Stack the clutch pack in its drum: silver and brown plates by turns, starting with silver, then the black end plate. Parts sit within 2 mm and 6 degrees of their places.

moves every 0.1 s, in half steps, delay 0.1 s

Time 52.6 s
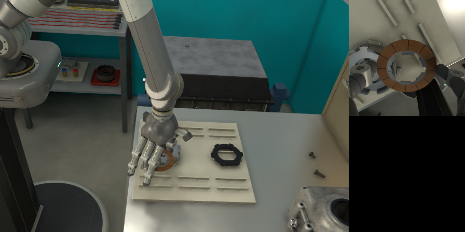C539 R503696442499600499443498418097t500438676i530602673m500559678r470602673e458542470

R515514582500434500500
R511518559502454500500
R506516532502476500500
R502510511500490500500
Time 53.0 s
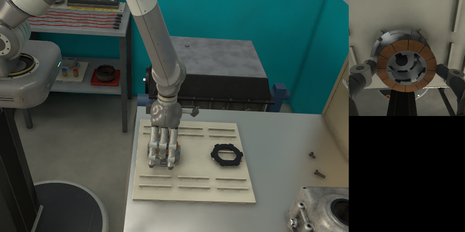C539 R506698463500600498496498400097t500438676i530602673m500559678r470602673e459543476

R500506502
hold
hold
hold
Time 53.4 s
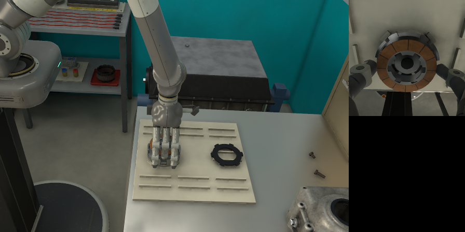C539 R507700464500600498501498400097t500438676i530602674m500559678r470602673e460544476

R502502498502500500500
R502506498
R500512498
R500514500
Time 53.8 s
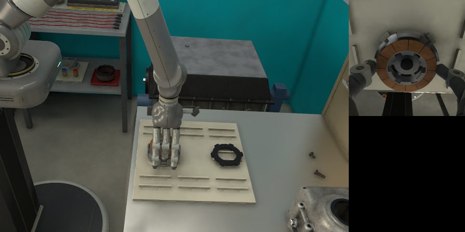C539 R507700464500600499501499400097t500438676i530602673m500559678r470602673e461545475

R500514502
R500514500t500505500m500494500
Rt500502500m500498500
Rt500499500m500501500
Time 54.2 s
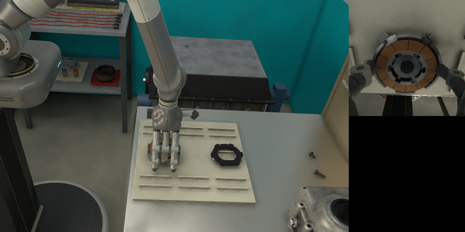C539 R507704464499600499501499400097t500438676i530602673m500559678r470602673e462547475

Rt500498500m500502500
R502500500t500496500m500504500
Rt500496500m500504500
Rt500497500m500504500
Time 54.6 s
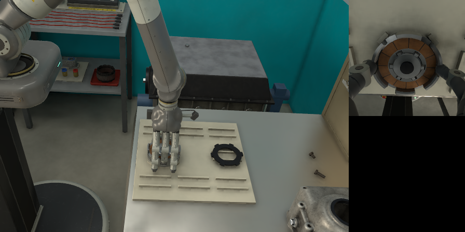C539 R507704464499600499501499400102t500436676i530602673m500561678r470602673e463547475

Rt500498500
Rt500498500
hold
Rt500496500i500523483m500498500r500523484
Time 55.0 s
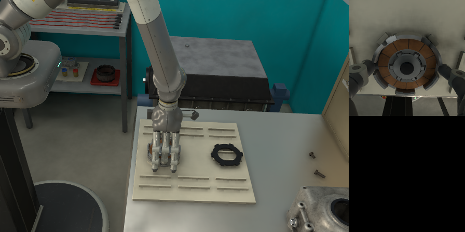C539 R507704464500600499501499400107t500434676i530602673m500565678r470602673e463547475

Rt500501501i500520486m500493501r500520487
Rt500503501i500508495m500491501r500508495
Ri500492505r500492506
Ri500492506r500492506
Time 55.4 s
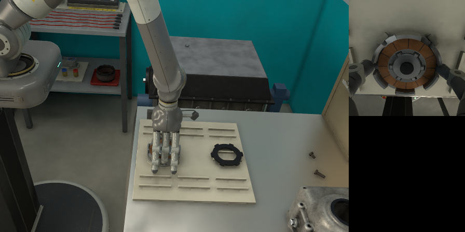C539 R507704464500600499501499400105t500433676i530619662m500561678r470620661e463547475

Ri500492505r500492505
Rt500503500i500492505m500499500r500493504
R502492500t500503500i500495503m500497500r500495503
R502484500i500499500r500499500
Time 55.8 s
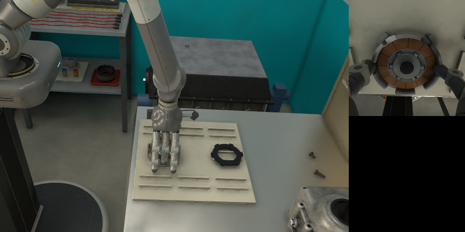C539 R507704464500600499501499400101t500435676i530608669m500558679r470608669e463547475

R502472500t500500499i500506496m500501500r500505497
R504466499502496502500t500495500i500513491m500509500r500512492
R520470500500482502500t500492500i500514491m500513500r500513491
R545480500500462500500t500492500i500511492r500512490e503502482
